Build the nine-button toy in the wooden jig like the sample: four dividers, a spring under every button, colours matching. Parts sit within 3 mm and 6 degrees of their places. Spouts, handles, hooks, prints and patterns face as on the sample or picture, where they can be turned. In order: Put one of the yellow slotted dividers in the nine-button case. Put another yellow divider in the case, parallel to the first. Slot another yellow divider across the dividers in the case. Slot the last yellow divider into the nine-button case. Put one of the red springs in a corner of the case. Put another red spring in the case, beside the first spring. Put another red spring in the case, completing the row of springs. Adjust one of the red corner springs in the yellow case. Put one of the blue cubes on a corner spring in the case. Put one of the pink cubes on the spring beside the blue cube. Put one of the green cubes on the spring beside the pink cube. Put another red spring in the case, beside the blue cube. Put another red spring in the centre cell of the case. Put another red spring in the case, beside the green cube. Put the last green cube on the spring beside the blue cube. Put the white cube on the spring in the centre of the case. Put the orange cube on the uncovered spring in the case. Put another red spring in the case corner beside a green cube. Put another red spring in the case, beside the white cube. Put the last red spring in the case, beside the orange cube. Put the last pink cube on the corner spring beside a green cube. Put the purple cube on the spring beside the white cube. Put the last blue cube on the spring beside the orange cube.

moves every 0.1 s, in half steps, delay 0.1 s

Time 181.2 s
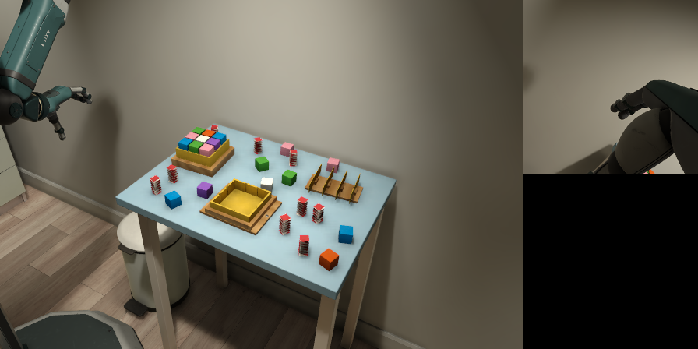C536 R374642506514588545534453581096t515488623i521606624m504606625e382546516

hold
Rm500498500
Ri498500500m500481499
Ri496500500m500456485
Ri495500500m501444462
Ri496500500m502457456
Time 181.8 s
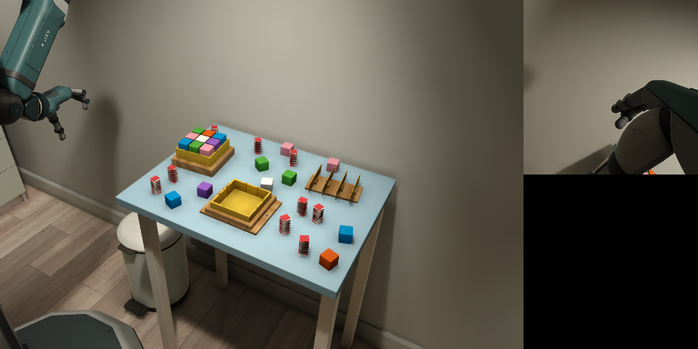C536 R374642506514588545534453581087t515488623i519605624m504575619e382546516

Rm502480467
hold
Rm501498493
Rt500501501i500498501m500500495
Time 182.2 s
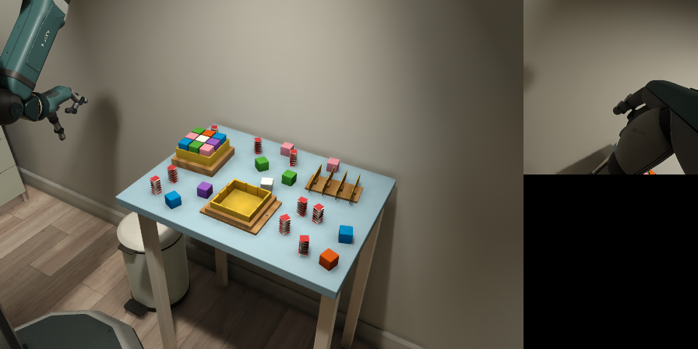C536 R374642506514588545534453581072t515488623i516605624m506544579e382546516

R510494509499502502500t500511501i500483501
R526484526499508504500t500512501i500484501
R548468536498514506500t500513501i500487500
R567454536497520510500t500509501i500489500
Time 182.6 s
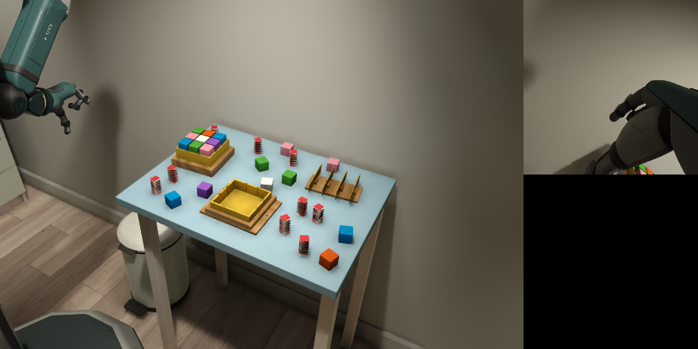C536 R377640510514589544538454580055t515496624i516590625m506544574e384542517

R574442517497526512500i500487500
R572434489496530513500t500503498i500487500
R572432479496532513500t500507499i500488500
R576434488498530514500t500510500i500488500
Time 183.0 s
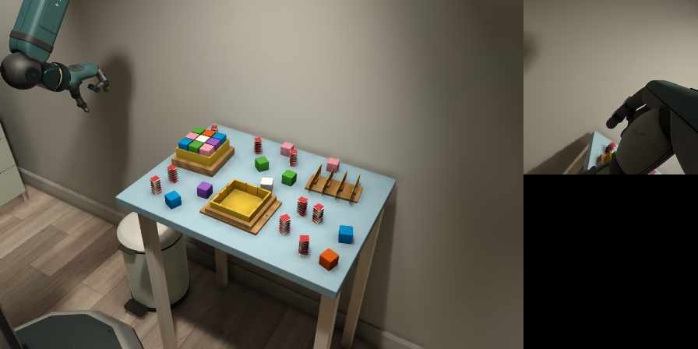C536 R392628511514591539557460572040t515505625i516576625m506544574e395521512

R582438504499528512500t500511500i500488500
R587440514499526512500t500511500i500495500
R589440515499524512500t500510500i500495500
R589436509499524512500t500511500i500496500
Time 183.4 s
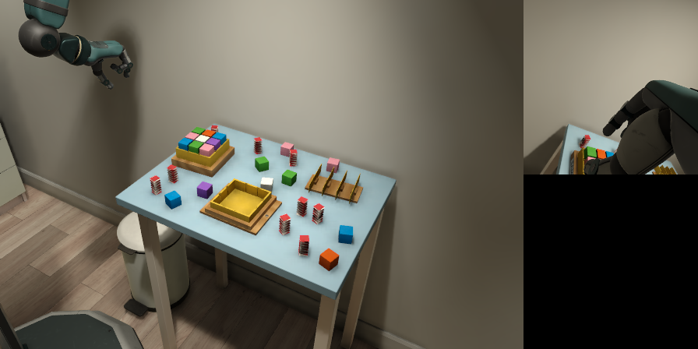C536 R409615513513593535574467559022t515517625i516565626m506544574e403496500

R586432497498526514500t500511500
R583428486500526515500t500503500
R575426476500528515500t501511497i502488496m500500498
R565426469500526515500t500505500i499500500m500499500
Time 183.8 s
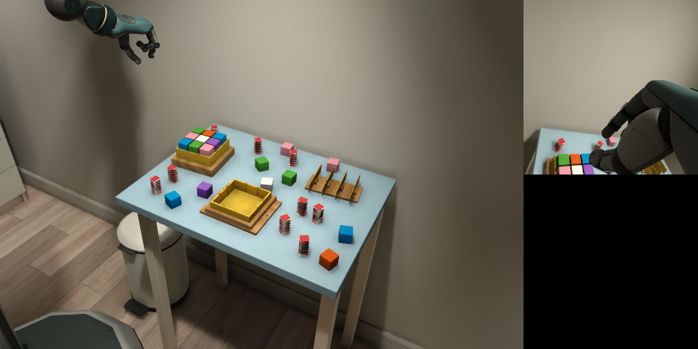C536 R426600512510594533586476544011t515527625i516561626m506544574e401473483

R555426461500526515500t500512497i501490497m500500499
R547426457500526515500t502521493i503483492m500500497
R551424460502526515500t499499501i499505501m500500501
R561424469502524515500
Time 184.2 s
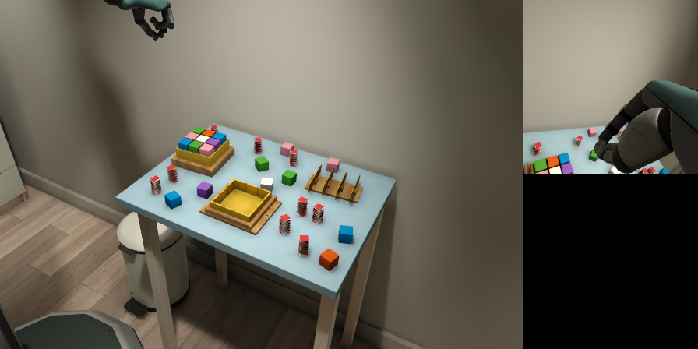C536 R437585504505594532595486527000t516540622i518550622m506544572e391456466

R570424480502522515500i498511503
R577426486502522515500i499505501
R574432490501520513500
R562444493501516511500
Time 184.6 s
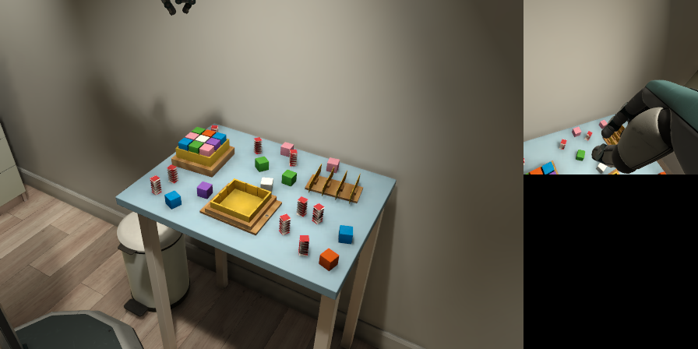C536 R452569501500594534599496510005t515533625i516561625m506543575e381448454

R541464495500510506500
R520484495
R505496497
hold
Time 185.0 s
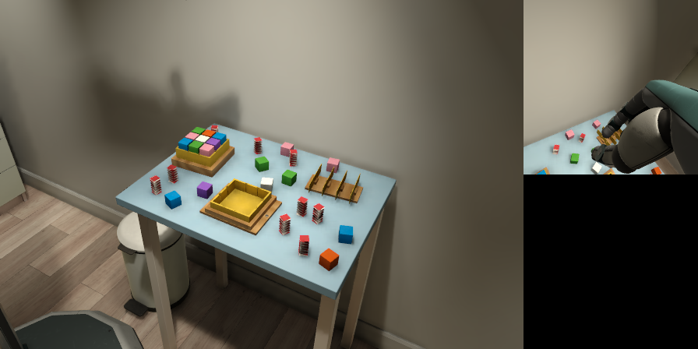C536 R459562500498594534600500504005t515532625i516561625m506543575e379447452

hold
B499500495
B497500482
R501500498 B495500464
R501500496 B493500448
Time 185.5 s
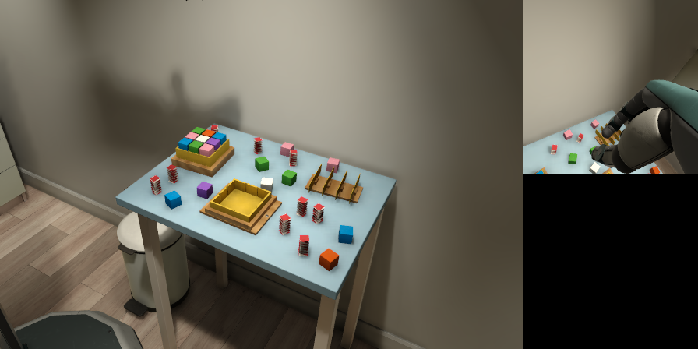C536 R460562498499594534600500502005t515532625i516561625m506543575e379447451

B491501438
R500500498 B490501432
B490501432
B491501437
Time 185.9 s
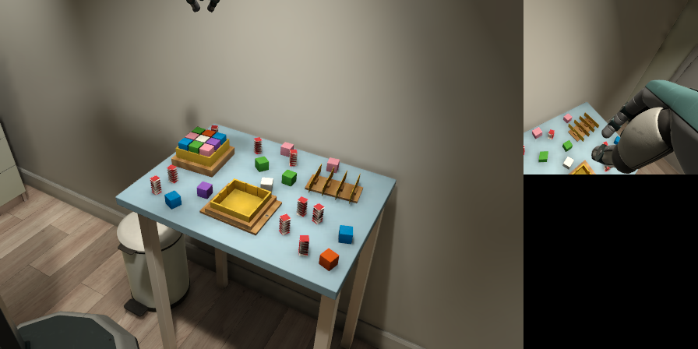C536 R467562474505594533599500485005t515532625i516561625m506543575e379447442

B493500447
B495500461
R500500502 B497500479
hold
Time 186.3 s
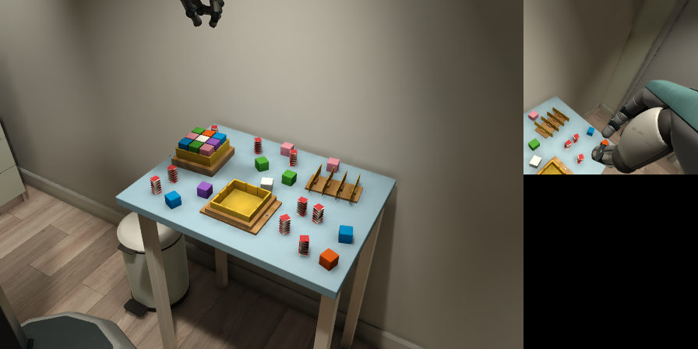C536 R469562452510594532595500469005t515532625i516561625m506543575e378447434

R500500502
hold
hold
hold
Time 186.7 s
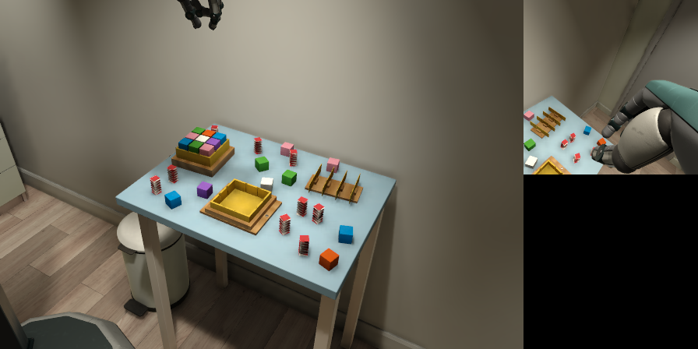C536 R469562451511594532595500468005t515532625i516561625m506543575e378447433

hold
R500502500
R500506500e500506500
R500512500e498514500
R500520500e498522500
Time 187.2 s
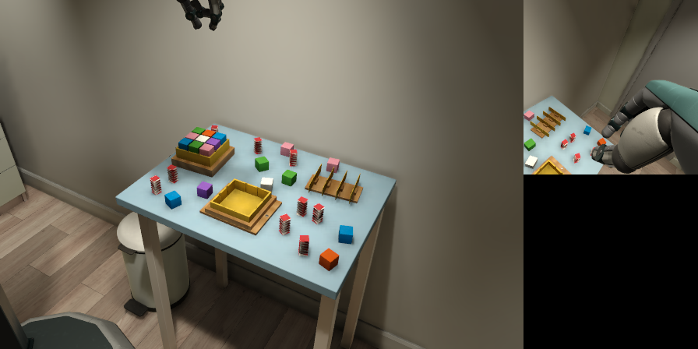C536 R469563451511594532595500468005t515532625i516561625m506543575e378448434

R500526500e500528500
R500534500e500534500
R500540500e500540500
R500546500e502544500
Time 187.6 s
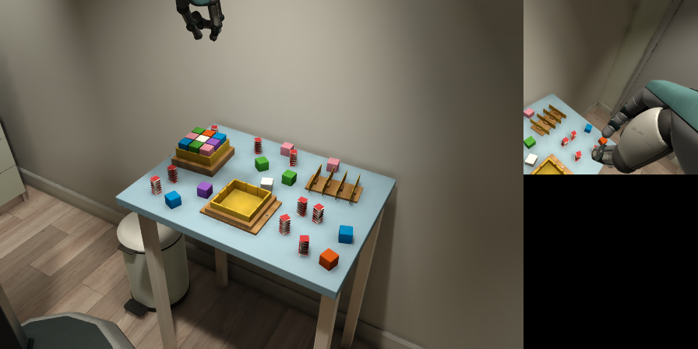C536 R469568451511594532595500468005t515532625i516561625m506543575e378453434

R500550500e506546501
R500550500e506546501
R500548500e504544500
R500544500e500544500
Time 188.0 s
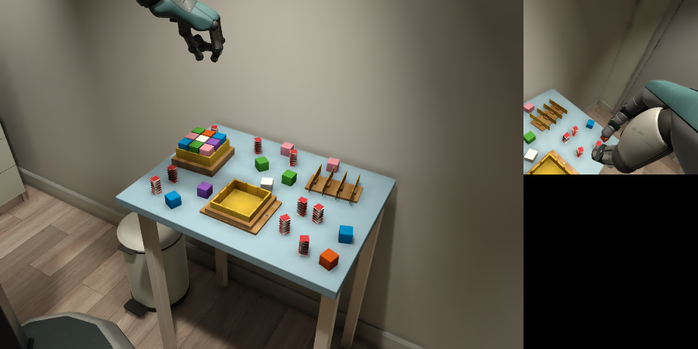C536 R469579451511594532595500468005t515532625i516561625m506543575e379463434

R500544500e500544500
R500544500e500544500
R500544500e500544500
R500544500e500542500
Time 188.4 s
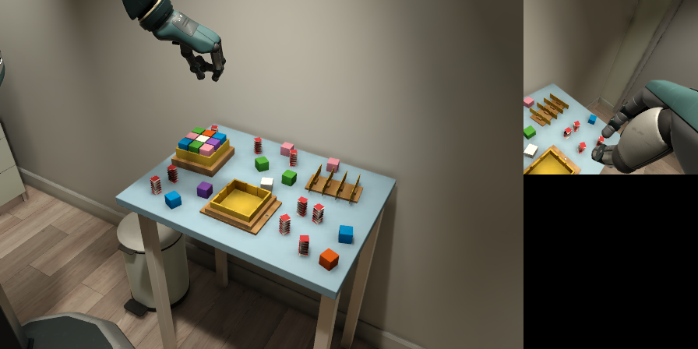C536 R469588451511594532595500468005t515532625i516561625m506543575e379472434

R500542500e498542500
R500542500e498542500
R500542498e498542500
R500544498e500542500
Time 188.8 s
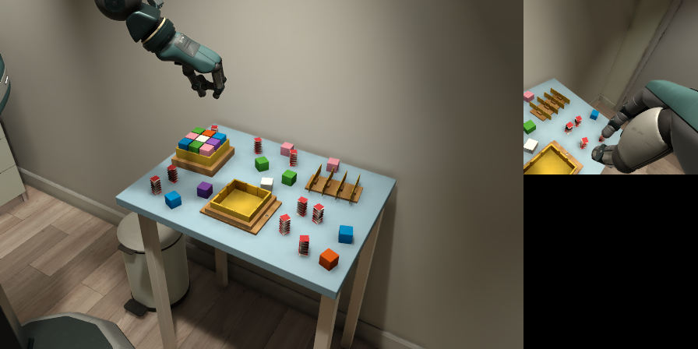C536 R469598451511594532595500468005t515532625i516561625m506543575e379482434

R500542500e500542500
R500540500e498542500
R500542500e500542500
R500544500e500542500
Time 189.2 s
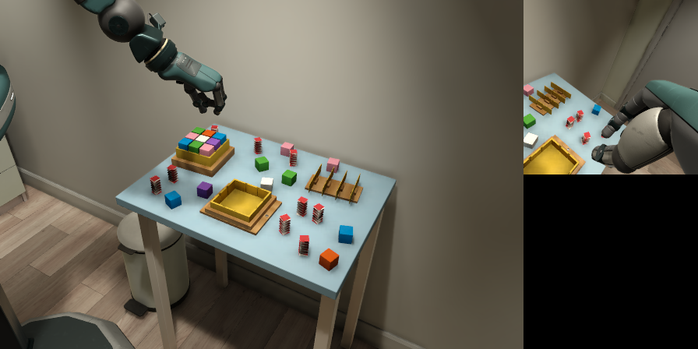C536 R469607451511594532595500468005t515532625i516561625m506543575e379491434

R500542500e500542500
R500540500e498542500
R500542500e500542500
R500542500e500542500
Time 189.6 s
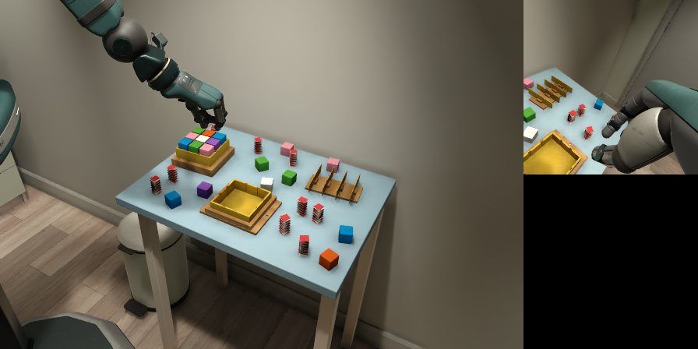C536 R469616451511594532595500468005t515532625i516561625m506543575e379500434

R500540500e498542500
R500542500e500542500
R498542500e500542500
R500542500e500542500
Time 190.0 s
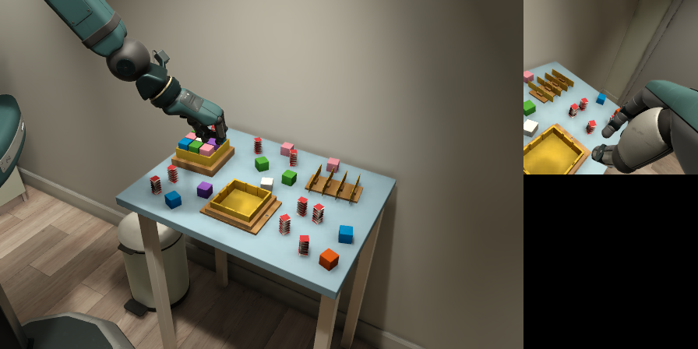C536 R469625451511594532595500468005t515532625i516561625m506543575e379509434

R500542500e500542500
R500540500e498542500
R500542500e500542500
R500542500e500542500
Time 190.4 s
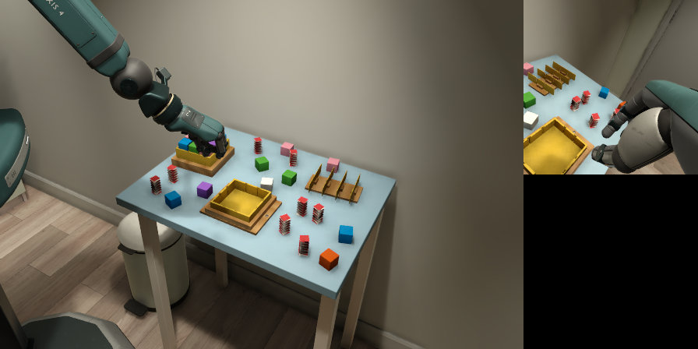C536 R469633451511594532595500468005t515532625i516561625m506543575e379517434

R500542500e500542500
R500542500e500542500
R500544500e500542500
R500542500e500542500
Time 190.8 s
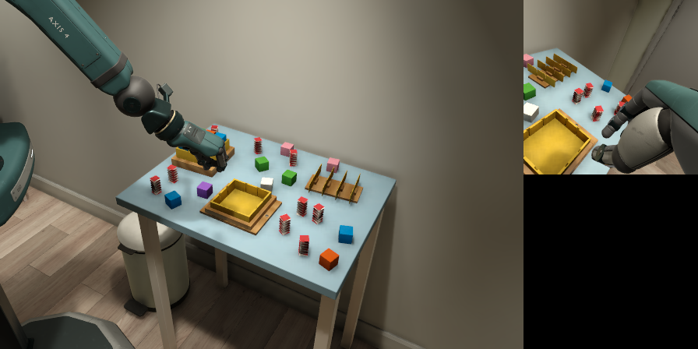C536 R469643451511594532595500468005t515532625i516561625m506543575e379526434

R500540498e498542500
R500540498e498542500
R500536500e496540500
R500532500e492538499
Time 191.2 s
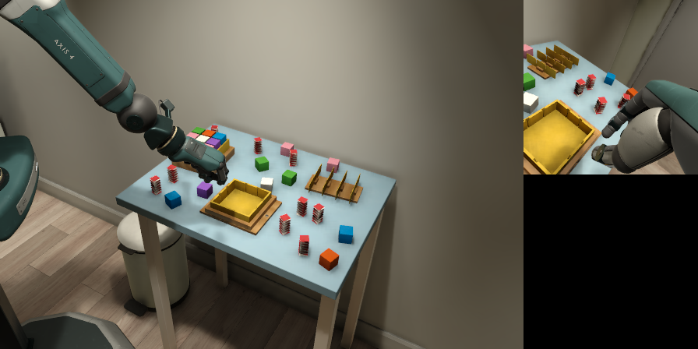C536 R469651450511594532595500468005t515532625i516561625m506543575e379535434

R500524500e492532499
R500516500e496520500
R500510500e500510500
R500506500
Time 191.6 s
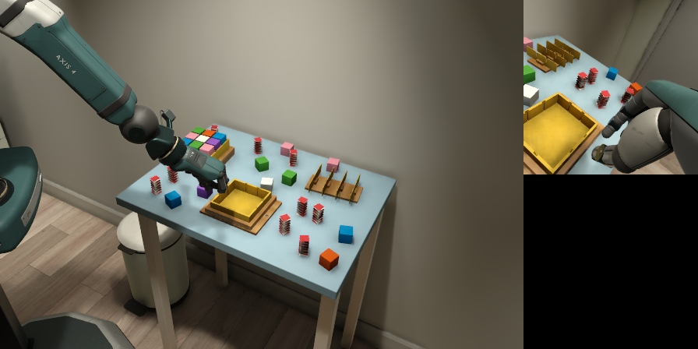C536 R469657450511594532595500468005t515532625i516561625m506543575e377542433

hold
hold
R519502510502500500500
R542502520504500500500
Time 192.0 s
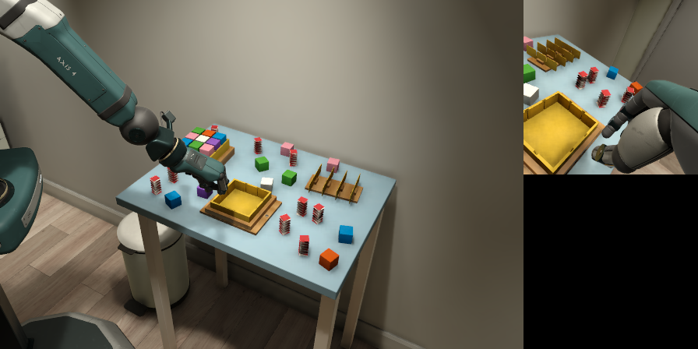C536 R469657450511594532595500468005t515532625i516561625m506543575e377542433

R563504533506502499500
R576504540508502497500
R584504545508502497500
R588504547510502497500
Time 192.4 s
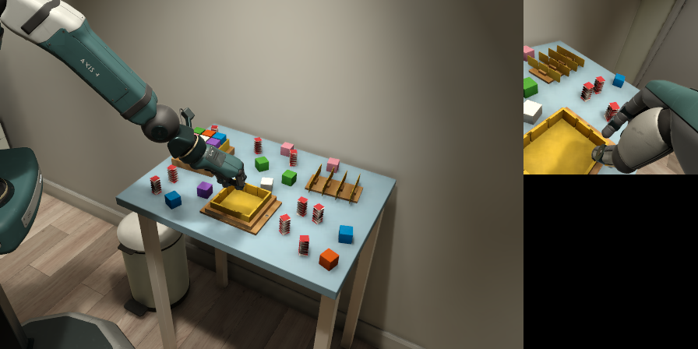C536 R481658457511593536595501468005t515532625i516561625m506543575e386546436

R588504547510504497500
R588504547510504497500
R590504546510504497500
R590506546510504497500
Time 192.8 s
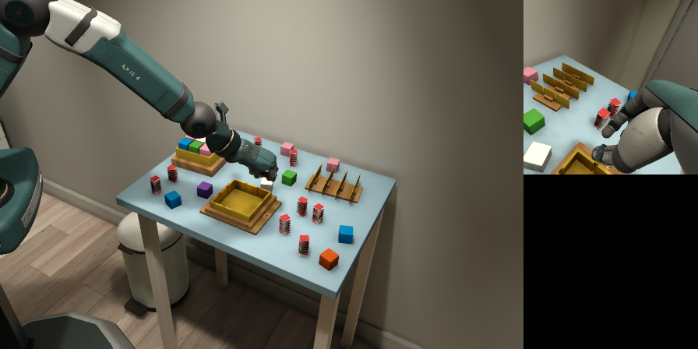C536 R500658467513590541594502466005t515532625i516561625m506543575e399555440

R588504547510504497500
R588504545510506497500
R590504544510506497500
R590504544510506497500
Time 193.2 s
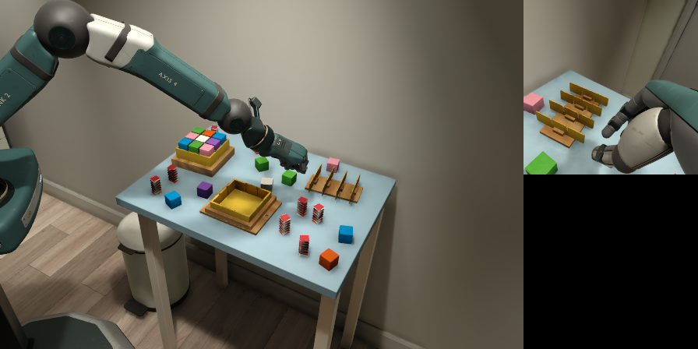C536 R519659477515587547593504463005t515532625i516561625m506543575e410566444

R584504543510506497500
R578504539510506497500
R563502533508504497500
R546500522506502497500
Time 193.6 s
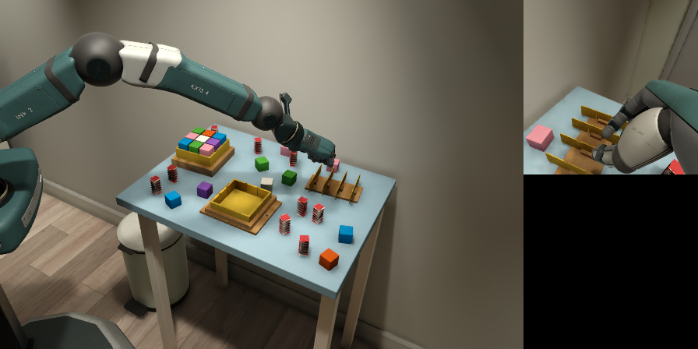C536 R537660486518584552591506460005t515532625i516561625m506543575e421582449

R525500512
hold
hold
hold
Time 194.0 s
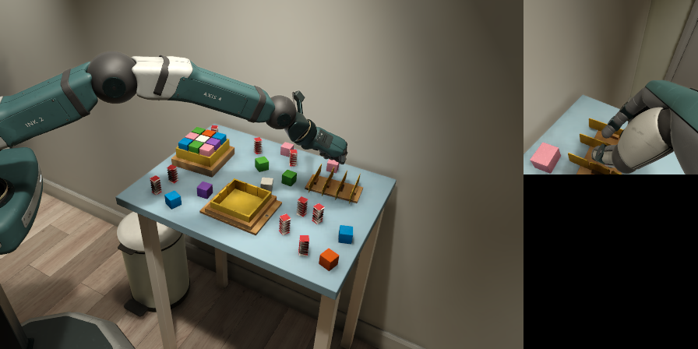C536 R543660490519582554591506459005t515532625i516561625m506543575e424589450

hold
hold
R500516500
R502532500
R502548502
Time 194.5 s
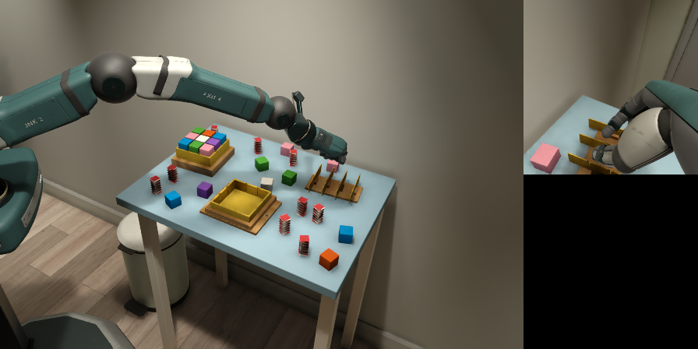C536 R543661490519582554591505459005t515532625i516561625m506543575e424590450

R500554502
R500554502
R500548500
R500536500
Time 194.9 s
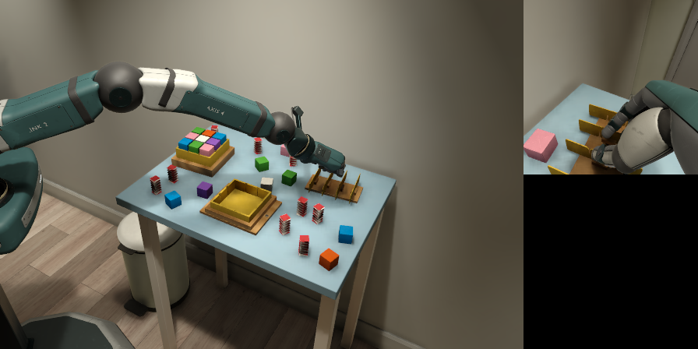C536 R543672490519582554591506459005t515532625i516561625m506543575e426595451

R500526500
R500514500
hold
hold
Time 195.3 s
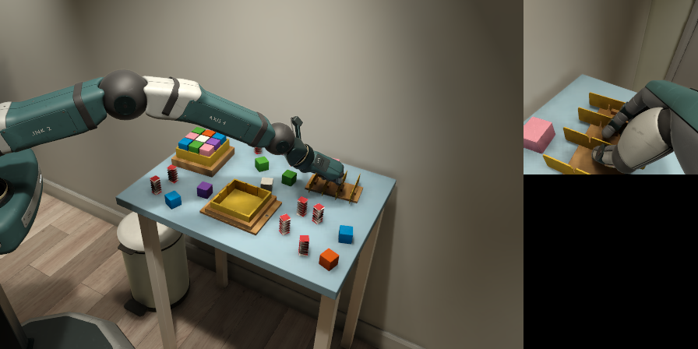C536 R543678490519582554591506459005t515532625i516561625m506543575e427599451

Rt500507500i500496500
hold
Rt500507500i500496500
Rt500506499i500495500
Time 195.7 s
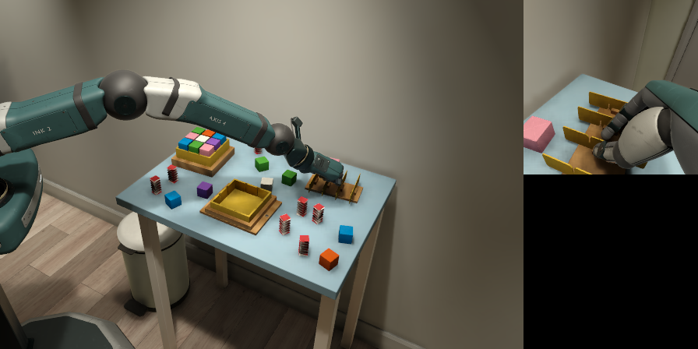C536 R543678490519582554591506459000t515538625i516558625m506543575e427599451

hold
Rt500504500i500495500
Rt500501500
Rt501504498i501496498m500500498
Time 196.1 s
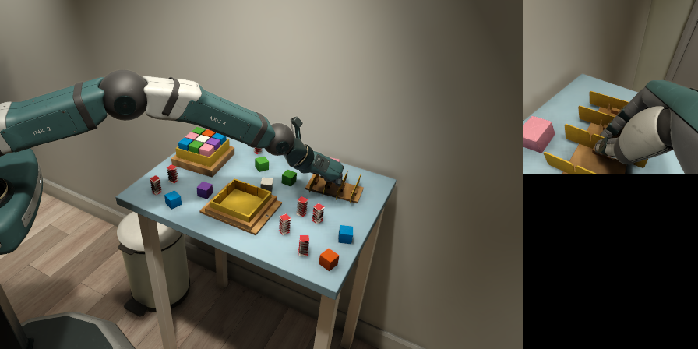C536 R543678490519582554591506459000t515541625i516555626m506543575e427599451

Rt501504498m500500497
Rt501507498i501496498m500500497
Rt500506499m500500497
R500498500m500500497
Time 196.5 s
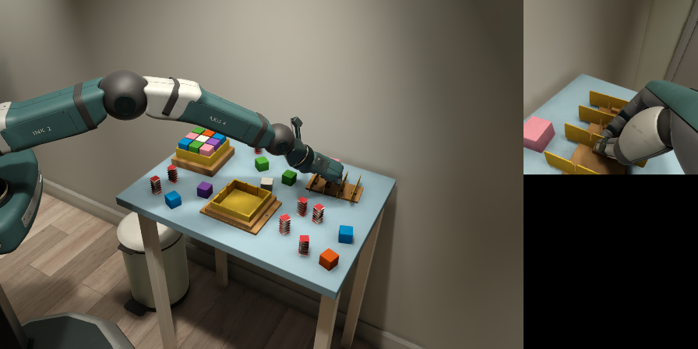C536 R543678490519582554591506459000t515542624i517554625m506543572e427599451

R500488500i500495499m500500497
R500476500
R496462498494494497500
R490452499488488495500
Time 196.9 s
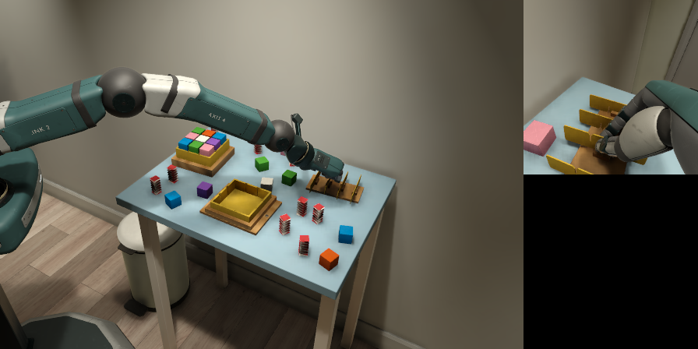C536 R543675490519582554591505459000t515543625i516555626m506543569e427598451

R478450496481482494500
R465454495477476492500
R455464492475474490500
R447472493475474490500
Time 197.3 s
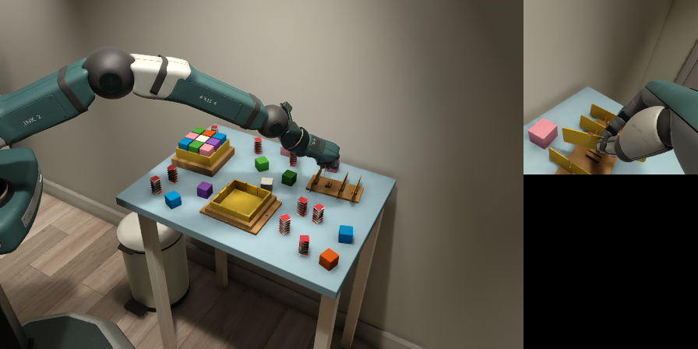C536 R537665489517588544596495473000t515542625i516555626m506543569e423587450

R443482491475474492500
R443488491473474492500
R443492491475474492500
R441494491475476492500
